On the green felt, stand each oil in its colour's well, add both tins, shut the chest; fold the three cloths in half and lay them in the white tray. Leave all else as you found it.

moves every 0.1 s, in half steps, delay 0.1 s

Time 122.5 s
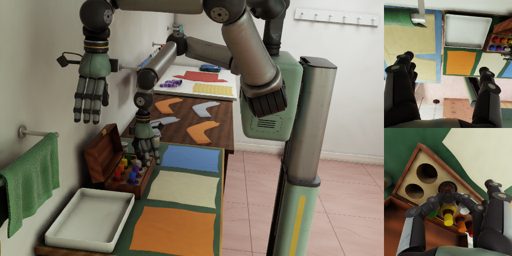C519 R464664617501600497565497424017t500482645i523578645m500517647r477580644e492558678 L445580497501600500509500600126t500576645i523426647m500426647r477426647e521507491

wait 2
Rt500506498m500489496r500499500
Rt500501500m500499500r500499500
Rt500499500m500501500r500501500
Rr500501500
Rt500499500m500500499
R502500501t500499500m500501500
Rt500495500i500502499m500505500r500501499
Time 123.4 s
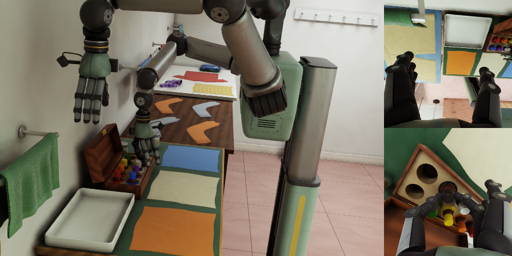C519 R464664617501600497565497424021t500480645i523578645m500519647r477580644e492558678 L445580497501600500509500600126t500576645i523426647m500426647r477426647e521507491

Rt500490500i500512493m500508500r500511493
Rt500491500i500517491r500517489
Rt500495500i500516490m500504500r500513492
Ri500513491r500511492
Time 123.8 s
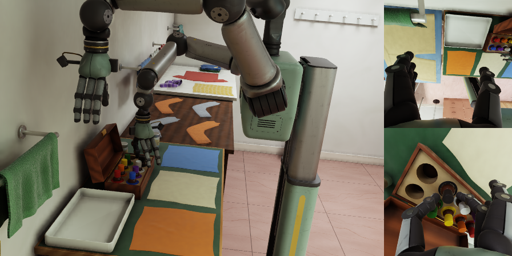C519 R464664617501600497565497424034t500473645i523588640m500525647r477589639e492558678 L445580497501600500509500600126t500576645i523426647m500426647r477426647e521507491

Ri500505496r500508494
hold
Ri500504496r500504497
Ri500504497
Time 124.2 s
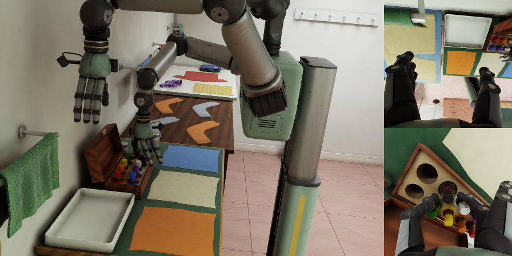C519 R464664617501600497565497424037t500472645i523599632m500526647r477602630e492558678 L445580497501600500509500600126t500576645i523426647m500426647r477426647e521507491

hold
Ri500504496
R503496502t500497500i500502498m500503500
R503488502t500494500m500506500
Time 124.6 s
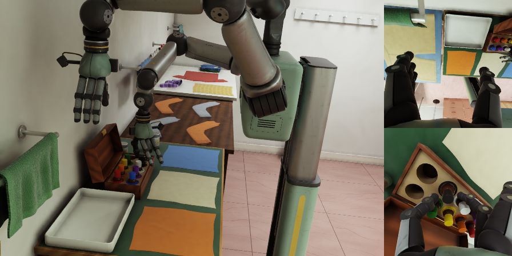C519 R464664617501600497565497424037t500472645i523602630m500526647r477602629e492558678 L445580497501600500509500600126t500576645i523426647m500426647r477426647e521507491

R503478502t500492500m500508500
R502466504
R500464510502496501500
R500472523502490501500
